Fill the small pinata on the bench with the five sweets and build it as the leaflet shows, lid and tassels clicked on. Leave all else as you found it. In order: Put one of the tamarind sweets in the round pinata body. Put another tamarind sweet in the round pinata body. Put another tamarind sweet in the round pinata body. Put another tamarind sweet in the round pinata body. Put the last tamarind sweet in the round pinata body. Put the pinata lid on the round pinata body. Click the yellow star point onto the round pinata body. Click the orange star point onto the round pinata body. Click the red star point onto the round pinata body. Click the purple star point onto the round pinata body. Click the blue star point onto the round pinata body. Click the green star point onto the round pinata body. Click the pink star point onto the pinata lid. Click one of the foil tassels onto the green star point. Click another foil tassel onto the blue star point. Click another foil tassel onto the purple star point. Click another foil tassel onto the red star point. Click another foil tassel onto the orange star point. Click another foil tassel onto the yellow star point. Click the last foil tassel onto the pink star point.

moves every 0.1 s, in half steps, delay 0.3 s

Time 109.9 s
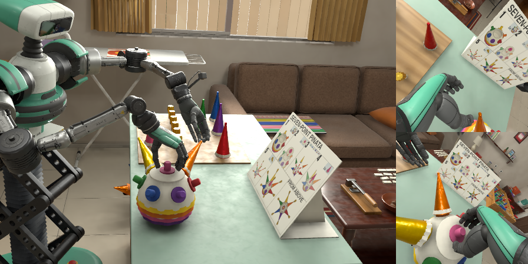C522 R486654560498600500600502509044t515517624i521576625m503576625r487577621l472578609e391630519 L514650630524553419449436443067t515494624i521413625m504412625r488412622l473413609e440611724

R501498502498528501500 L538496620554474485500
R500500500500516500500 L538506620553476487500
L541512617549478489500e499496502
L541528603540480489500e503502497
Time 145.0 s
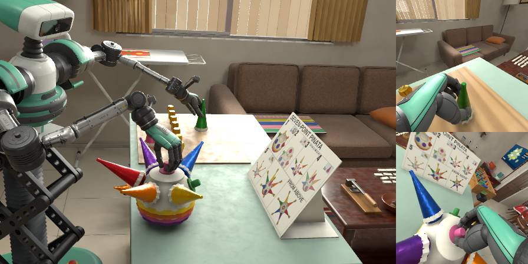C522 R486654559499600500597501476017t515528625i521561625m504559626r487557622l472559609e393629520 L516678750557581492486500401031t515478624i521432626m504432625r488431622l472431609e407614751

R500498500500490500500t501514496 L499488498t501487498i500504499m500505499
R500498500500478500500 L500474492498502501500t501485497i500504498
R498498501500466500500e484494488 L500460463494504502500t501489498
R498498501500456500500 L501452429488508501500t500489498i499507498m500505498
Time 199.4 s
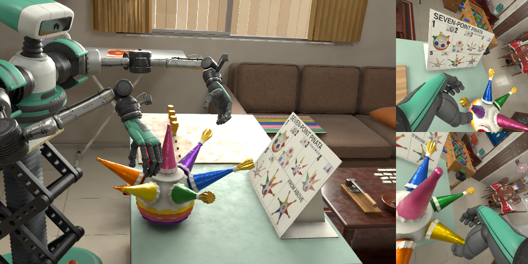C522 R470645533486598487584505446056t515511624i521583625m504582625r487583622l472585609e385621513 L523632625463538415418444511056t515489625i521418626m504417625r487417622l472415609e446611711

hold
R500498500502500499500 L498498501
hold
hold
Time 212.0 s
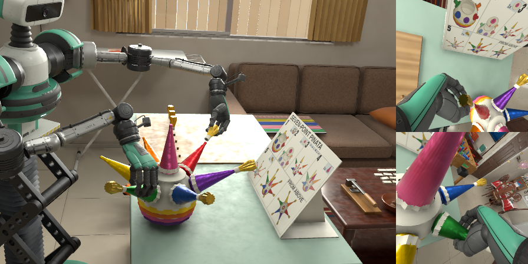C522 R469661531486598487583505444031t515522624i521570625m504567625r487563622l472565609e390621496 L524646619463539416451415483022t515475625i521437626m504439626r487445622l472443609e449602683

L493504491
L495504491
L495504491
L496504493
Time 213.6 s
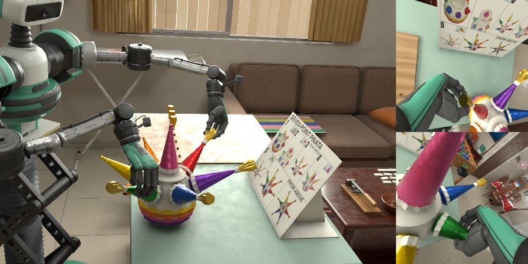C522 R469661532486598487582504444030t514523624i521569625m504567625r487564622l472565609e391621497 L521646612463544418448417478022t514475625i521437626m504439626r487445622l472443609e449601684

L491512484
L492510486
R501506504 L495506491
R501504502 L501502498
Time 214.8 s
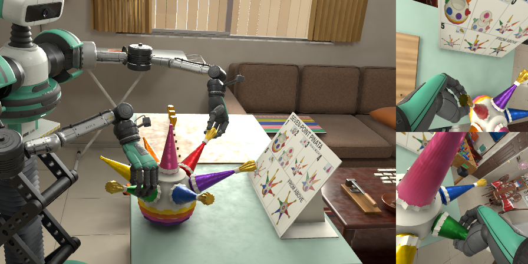C522 R469661531486598487583504444031t516522624i522570626m504567625r487563622l472565609e390621497 L522646613462544419449417479022t514475625i521437626m504439625r487445622l472443609e449601683

hold
Rt503524493i499486496m500495498r500497499 L494506493t501482496i500512496m500505498
Rt501508498i500495499m500498499r500499500 L490510488t500494499i500504499m500502499
R500502500t500499500i500501500m500501500r500501500l500501500 L496514495497500503500t500501500i500499500m500499500r500499500
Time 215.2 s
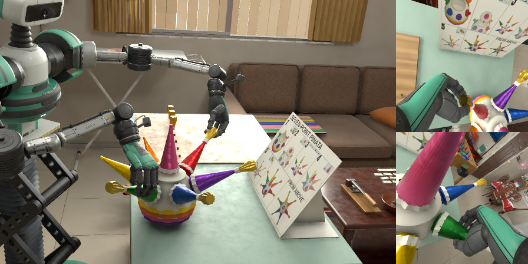C522 R469661531486598487583504444031t516522624i522570626m504567625r488564622l472565609e390621497 L522645613462544419449417479022t515475625i520437626m504439625r487445622l472443609e449601683

R500500500t500499500i500501500m500501500r500502500l500502500 L504516505495502504500i499498500m500498500r500498500l500498500
R502492501t500499500i500502500m500502500r500502500l500503500 L506520507491502507500t500501500i499498500m500498500r500497500l500497500
R503478503500498500500t501498500i500502500m500503500r500503500l500503500 L507518509491500507500t500501500i500498500m500497500r500497500l500496500
R510448506500488500500t501495500i500505500m500506500r500507500l500507500 L509506516t500504499i500495499m500493500r500493500l500493500
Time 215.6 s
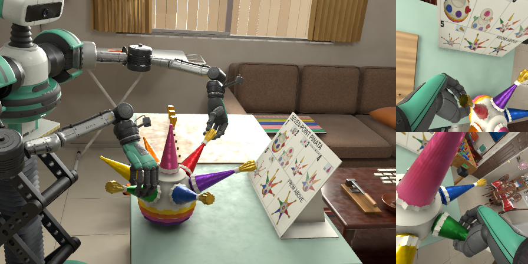C522 R469661531486598487583504444035t515520624i521571626m504568625r487565622l472566609e390621497 L521648613461542418450416480026t515477625i521435626m504438625r487444622l472442609e449602683

R519424509500476500500t500491500i500510500m500511500r501511500l500515500 L509494526498500501500t500508499i501490500m500488500r500485500l500487501e500492500
R538428510499458498500t500488500i500513500m500515500r500516500l500517500 L513482554501502496500t501513499i500486500m500484500r500480500l500481500
R555452505499442498500t499491500l501513500 L511480584504506493500t500508500
R566476500500436500500t500495500r500510499 L495488607508510485500t500503500i500494500r500490500l501489499
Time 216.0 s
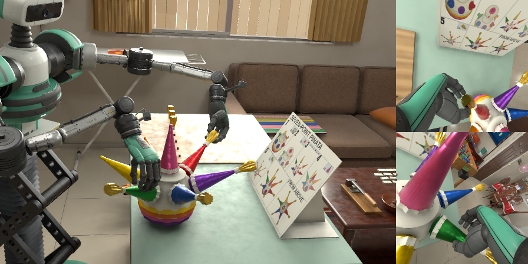C522 R471654532487598486586505448042t516517624i521575626m504573625r487570622l472571609e391620497 L523650615460538416452414484032t515480625i520432625m504433625r487439622l472437609e449604681

R570490497500434500500t500499500r500505499l501502500 L476502615513514480500
R570500497501434498500l500502500e510490506 L464510618514516477500t500498500
R569508495501434496500 L460512617516518477500r500499500l500499500
R571518493501438496500 L459512615518520474500
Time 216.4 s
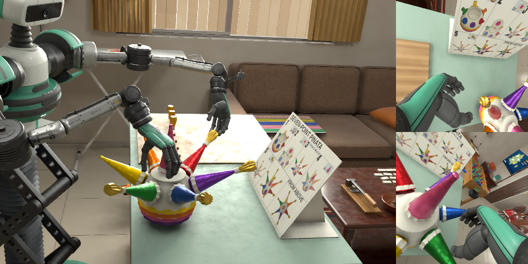C522 R484646533493598482600506492064t515507624i521586626m504586625r488585622l473587609e394615497 L522648636459546421443420482054t515489624i521419626m504419625r487420622l473418609e445601693

R568526491501444498500 L459514613517522472500e438490575
R545526492499462498500l500501500 L457516614519522472500
R521524494499482498500 L457516614519522472500
R505514496l500500499 L454514612519522470500
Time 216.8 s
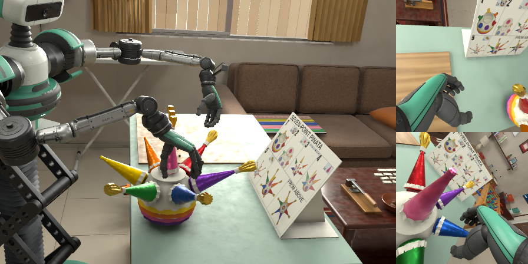C522 R499649532502598482593505536064t515507624i521586626m504586625r488586621l472589609e399614501 L514651661459563434427434483053t515487624i521419626m504419625r487419622l473417609e433600710

L454516612521524469500
L454516612521524469500
L454518612521522469500
Rl500502499 L454520612519520470500
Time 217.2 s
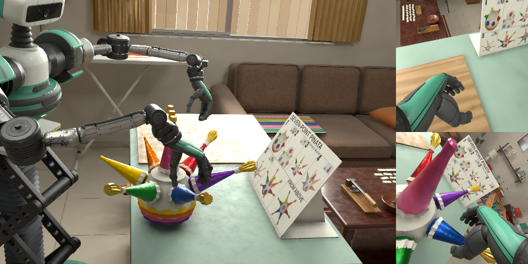C522 R502652531504598482590504543064t515507624i521586626m504586625r488586621l473587610e400615503 L506654682464577448414451487053t515487624i521419626m504419625r487419622l473417609e421599720

L454520612519520472500
Rl500502499 L453520613518520474500
Rl499502499 L453524613518520474500
Rl499502499 L454526612516518475500e441502512
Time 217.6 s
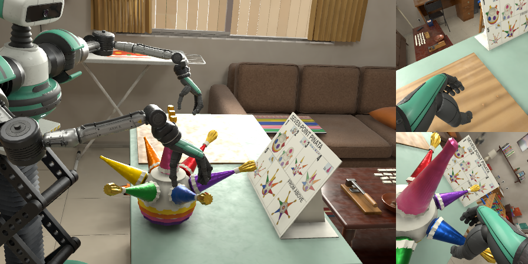C522 R502652531504598482590504543064t515507624i521586626m504586625r488586621l474584610e400615503 L496659709477592467403475497053t515487624i521419626m504419625r487419622l473417609e400598730

Rl499502499 L456530610514518477500
L459534599513514480500
L465540582510512485500
L479534552508506492500
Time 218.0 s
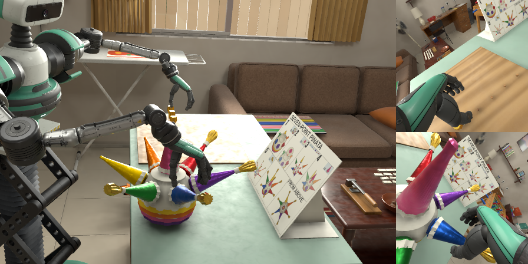C522 R502652531504598482590504543064t515507624i521586626m504586625r488586621l474582611e400615503 L487665733491598480401492509053t515487624i521419626m504419625r487419622l473417609e387598733

L491524521503502497500
L499512502
L499504498
hold
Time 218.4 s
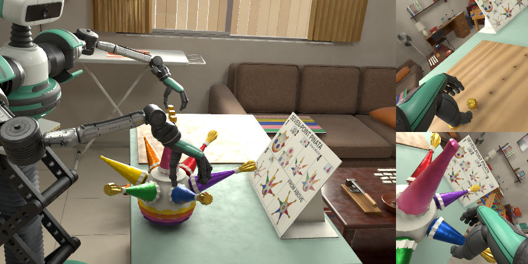C522 R502652531504598482590504543064t515507624i521586626m504586625r488586621l474582611e400615503 L482672745497599485401499514053t515487624i521419626m504419625r487419622l473417609e384599733

hold
hold
hold
hold
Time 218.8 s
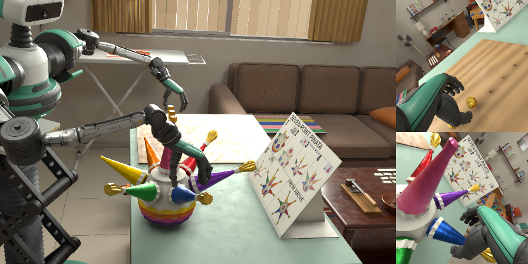C522 R502652531504598482590504543064t515507624i521586626m504586625r488586621l474582611e400615503 L482673745497599485401499514053t515487624i521419626m504419625r487419622l473417609e384599733

L501498498
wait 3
R497512497t500505500i500496499m500495500r500495500l499504498 L500514500t500495500i500505500m500505500r500505500l500505500
R495524495l499504498 L501530498501502498500
R496534493501502502500t500505500i500496500r500495500l499504498 L501540496t500495500i500505500m500505500r500505500l500505500
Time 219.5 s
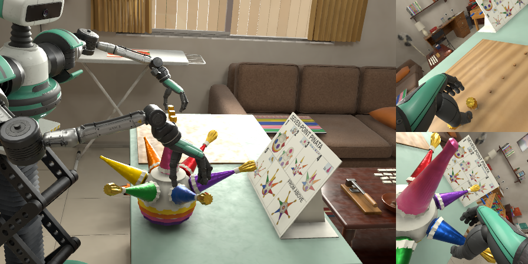C522 R502652531504598482590504543064t515507624i521586626m504586625r488586621l474582611e400615503 L482672744497599485401499514053t515487624i521419626m504419625r487419622l473417609e384599733

R500536492t500505500i500494500m500495500r500495500l499504498 L501540496500500500500t500496500i500506500m500505500r500505500l500505500
R500534494t500504500r500495500l499504498 L499536498t500496500i500506500m500505500r500505500l500505500
R501526496t500504500i500495500m500495500r500495500 L499528498i500506500m500505500r500505500l500505500
Rt500504500i500495500m500496500r500495500l499508498 L499514498t500496500i500506500m500505500r500505500l500505500
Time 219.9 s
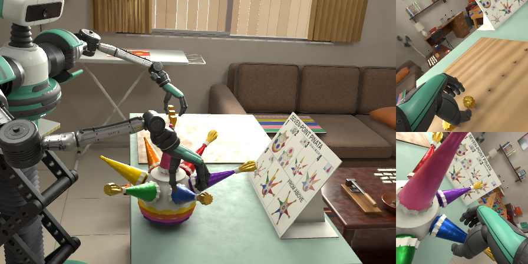C522 R501658530503598482590505542053t515513624i521581625m504581625r488581621l474582611e399618503 L483680744497599486401500515042t515482624i521425626m504425625r487424622l472423609e387600733

R499504498t500504500m500496500r500495500 L500504500t500496500i500506500m500505500r500505500l500505500
Rt500504500i500495500m500496500r500495500 Lt500496500i500507500m500505500r500506500l500505500
Rt499504500i500496500m500496500r500495500 Lt500496500i500507500m500505500r500506500l500505500
Rt499504500i500496500m500496500r500495500 Lt500501500i500502499m500505500r500506500l500505500
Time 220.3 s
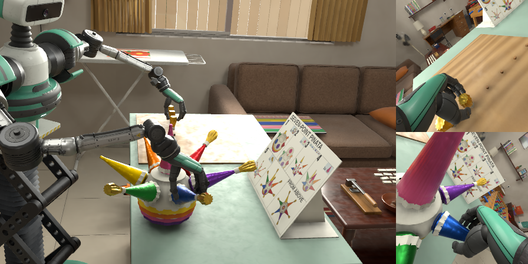C522 R501662529503598482590505542043t515517624i521575625m504576625r488575621l473586610e399619503 L483684744497599485401499515032t515479624i521432626m504430625r487430622l472428609e388601733

Rt500504500i500501500m500496500r500495500 Lm500505500r500506500l500505500
Rt500499500m500496500r500495500 Lm500505500r500506500l500505500
Rm500496500r500495500 Lt500499500m500505500r500506500l500505500
Rt500504499i499497500m500499500r499500500 Li501500500m500505500r500506500l500505500
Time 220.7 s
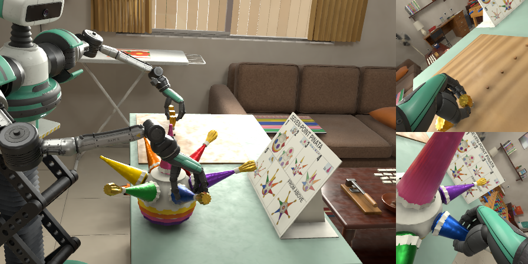C522 R501662529503598482590505542035t515521624i521573625m504570625r488568621l473590609e399619503 L483684744497599486401499515027t515478625i521436625m504437625r487438622l472435609e389601733

Rt501513497i499493499m500499499r500501500 Lt500497500m500501500r500501500l500503500
Rt502521495i499489498m500497498l500499500 L500498500t501489498i500503499m500501499
Rt502521495i500489498m500495498 Lt501482496i499506498m501503498
Ri500488497m500493498r500499500 Lt501479494i499509497m501506497
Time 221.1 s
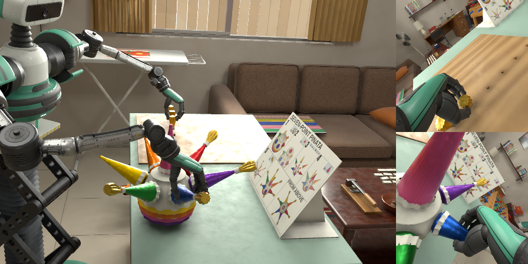C522 R501662529503598482590505542034t515522624i521572625m504569625r487566622l473590609e399619503 L483684744497599486401499515025t515479625i521436625m504441626r487445622l472441609e389601733

Rl500498500 Lt501485496i500508498
Rr500498500 Lt501486497i500509498m500508497r500501500l500501500
hold
Rr500496499l500499500 Lt500486497
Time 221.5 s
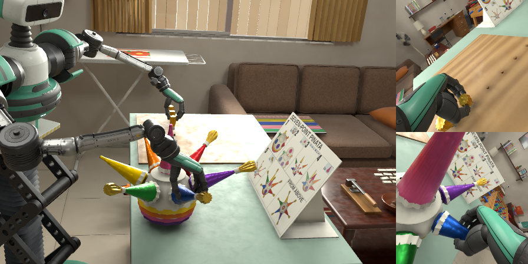C522 R501662529503598482590505543031t515524624i521572625m504569625r488566622l473589609e399619503 L483683744497599486401499515022t515474624i521436625m504439626r487443622l472441609e388601733

R498498501 L500496500
R491498498499508498500 L500486500
R484500494499516498500r500499500l500499500 L500472494
R470500490500526500500 L510452470495498504500
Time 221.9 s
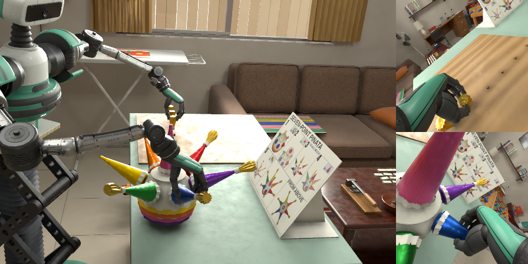C522 R501662529503598482590505543031t515524624i521571625m504568625r488565622l473586609e399619503 L483683744497599486401499515022t515475624i521437625m504440626r487444622l472442609e388601733

R461500488501534502500 L523438440490498509500
R457500487500538500500 L535440411483496513500
R456500491500538500500r500499499l500499500e473498478 L543450393480494516500t501483496i499509497
R455500496500538500500e476496482 L549460385476492519500t501481495i499510497m501508497
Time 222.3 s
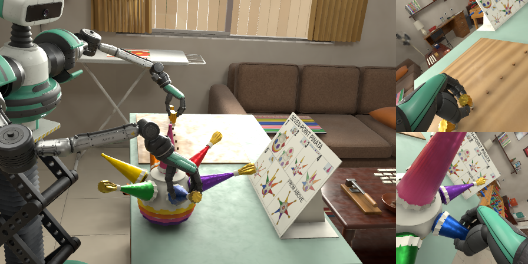C522 R497662528501598482595504530031t515524624i521571625m504568625r487565622l473585609e396619500 L484676740496598483401498514022t515475624i521437625m504440626r487444622l472442609e387599733

R456500500501538502500 L548464383475492522500t502479494i499512496m501508496
R457502504501538502500r500497499l500499500 L549464385473492522500
R456502506501538502500 L546466383471492523500
R457500508501538502500 L548468383470490525500
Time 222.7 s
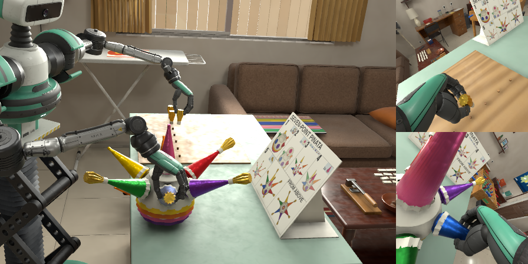C522 R487662526497598482600504502031t514524624i521571625m504568625r487566621l473584609e390619496 L493666717485594469401488510022t515475624i521437625m504440626r487444622l472442609e393598732

R457500510501538502500 L548470383470490525500t501482495i500511497
R459500516500540500500 L548470383469490523500t501479494i500512496
R459502518500538500500 L546470383469490523500t501482495i500511497
R467502517501530502500 L544470382471490523500t501484496i499509497m500508497e571500455
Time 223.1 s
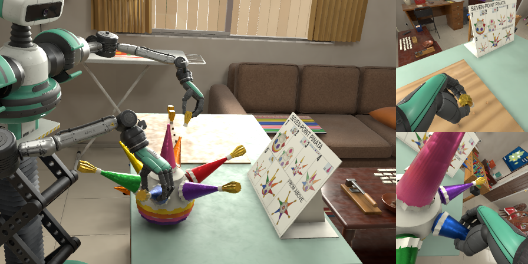C522 R477661527491598484596504472031t514524624i521571625m504568625r487565621l473583609e387621495 L503658689471579447405471507021t515475624i521437625m504440626r487444622l472442609e411600726

R477500513501522502500 L544472382472492525500t501485496m500507497e568498448
R488500508501512502500 L546472381473492522500t501486497i499508497e565502444
Re505498503 L543476380473492522500t501485496i499509497e562508441
L541476379474490520500t501486497e558510438
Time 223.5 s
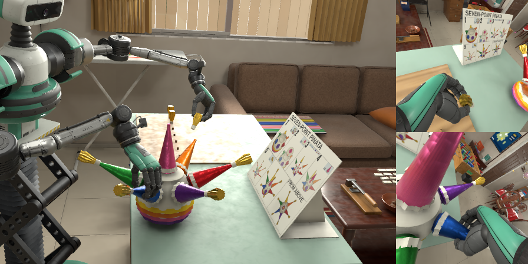C522 R470661530488598486587504451031t514524624i521571625m504568625r487565621l473583609e388623496 L513651664463560429411456509021t515475624i521437625m504440626r487444622l472442609e426600717

L537476380478492517500i500508498e551508436
L527488387481494516500t501484496e543510438
L519492397485494513500t501485497
L505500430t501484496i499509497
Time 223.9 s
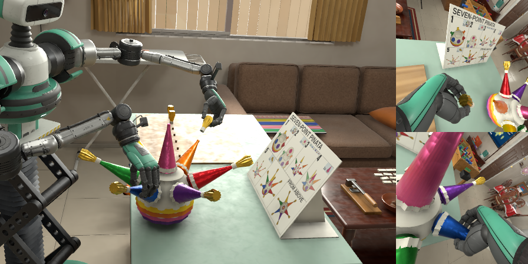C522 R470662531487598486586504450031t514524624i521571625m504568625r487565621l473583609e388622496 L521646638460541418417445513022t515475624i521437625m504440626r487444622l472442609e438602703

L496506464497498503500
L495504489
Lt501485496
R501500502500502500500
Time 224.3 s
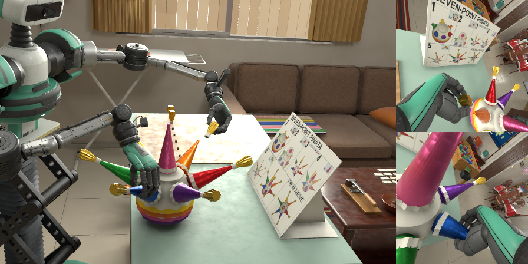C522 R470662531487598486586504450031t514524624i521571625m504568625r487565621l473583609e388622496 L523645622460533414420441515022t515475624i521437625m504440626r487444622l472442609e443604696

Li500508498
hold
R500500500
hold
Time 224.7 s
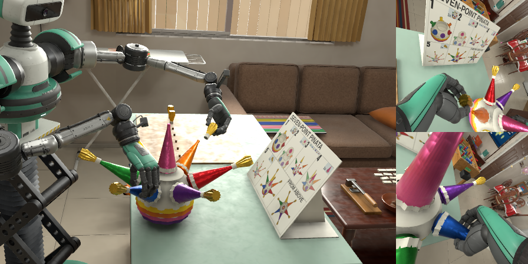C522 R470661531487598487586505449031t514524624i521571625m504568625r487565621l473583609e389622496 L523645622460532414420441515022t515475624i521437625m504440626r487444622l472442609e443604696

hold
L501500502
Rt504519495l500499500
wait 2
L488504501499498498500
L478506502498494499500
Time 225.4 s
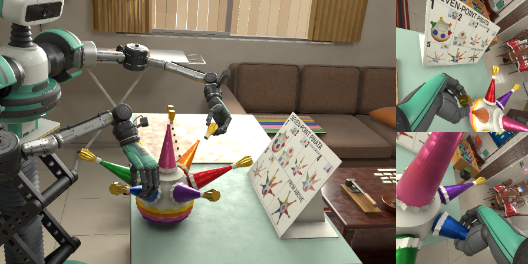C522 R469661531487598487586505449031t514524624i521571625m504568625r487565621l473583609e388622496 L523645622460532414420441515022t515475624i521436625m504440626r487444622l472442609e443604696

L472506504498494499500
L474504503498494499500
L482504503
hold
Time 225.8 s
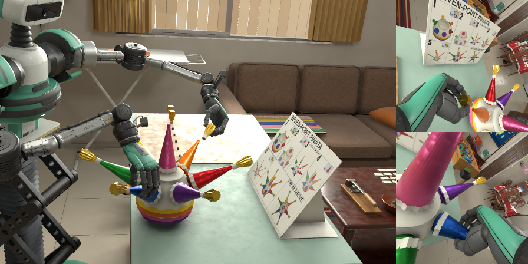C522 R469661531487598487586505449031t515524624i521571625m504568625r487565621l472583609e388622496 L519646622463532413419442513022t515475624i521436625m504440626r487444622l472442609e440604701

hold
hold
L500500494499502502500
L499500490499504502500
L499502488
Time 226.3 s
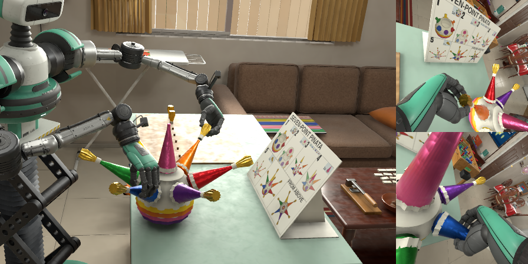C522 R469661531487598487586505449031t515524624i521571625m504568625r487565621l472583609e388622496 L517647623464531412419443512022t515475624i521436625m504440626r487444622l472442609e438604704

L497504490
L495504491
L494504493
L496504493
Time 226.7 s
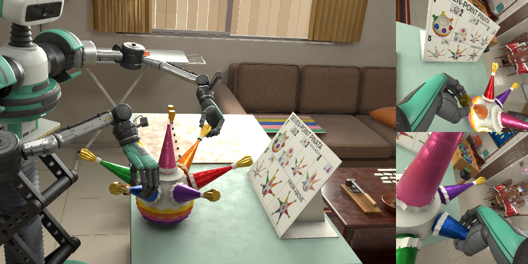C522 R469661531487598487586505449031t515524624i521571625m504568625r487565621l472583609e388622496 L517647621463531412420442514022t515475624i521436625m504440626r487444622l472442609e439604702

L496504493
hold
hold
Lt500486497
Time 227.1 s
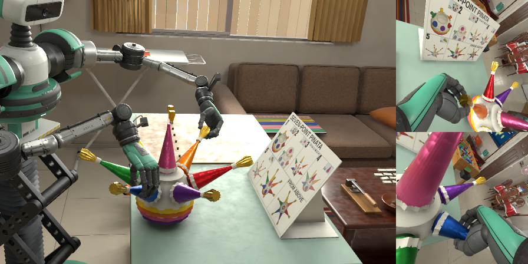C522 R469661531487598487586505449031t515524624i521571625m504568625r487565621l472583609e388622496 L516648619463530412420442514022t515475624i521436625m504440626r487444622l472442609e439605702

hold
Rt504523494i499487497l500499500 L499498498t501483496i499510497m501508497
Rt504528491i499484496m501492498r501496499l500498500 L497490490505502496500t501479494i499512496m501509496
R501502502 L495482483513502494500
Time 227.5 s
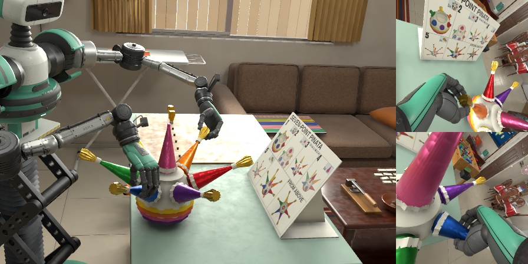C522 R469661531487598487586505449031t515524624i521571625m504568625r487565621l472583609e388622496 L516648619463530412420442514022t515475624i521436625m504440626r487444622l472442609e439605702

R501502504t505530491i500483496m501491498l500498500 L493488481t502477494i500514496m500511496r500502500l500502500
R504504505t505530490l500498500 L494498485
R504504507 L495508489
R505506509 L492510486t502474492i499515495
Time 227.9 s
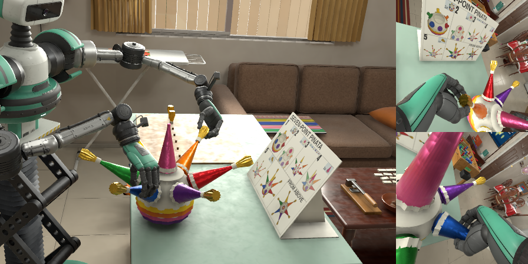C522 R470662531487598486586504449030t514524624i520571625m504568625r488565621l472581609e389622496 L515646616463536415418443512022t515475624i521437625m504440626r487444622l472442609e439602702

Rt507529490m500491497l500498500 L491510484t502470490i498516494m501511495
R504508507 L491510482t503467488i498518493
Lt503468489e507494494
Rl500498500 L492510486
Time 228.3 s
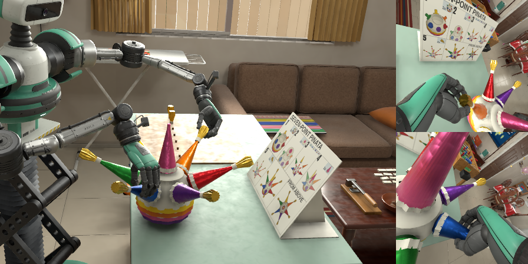C522 R470661532487598486586504449029t513525624i521570625m504568625r488565621l472579609e389623497 L515647616464536414418444511021t515475624i522437626m503441626r487446622l472444609e439602702

R501506504 L495506491m502512494
R500504500 L499500498
R499502498t508529490l500498500 L503496503
R498502499 L504494507
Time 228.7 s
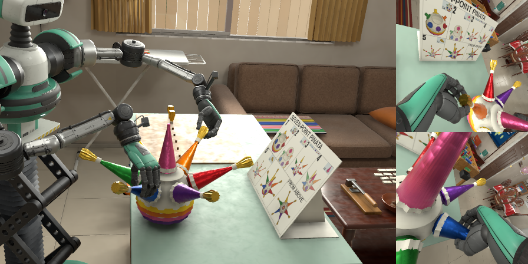C522 R470662532487598486586504449029t513524624i521570625m504568625r488565621l472577609e390623497 L514647615464536414418444511020t515475624i522437625m503441626r487446622l472444609e439601702

L505494509t502472491i499517494m501511495
Rl500498500 L505494509t501477494i499513496m501510496
hold
hold
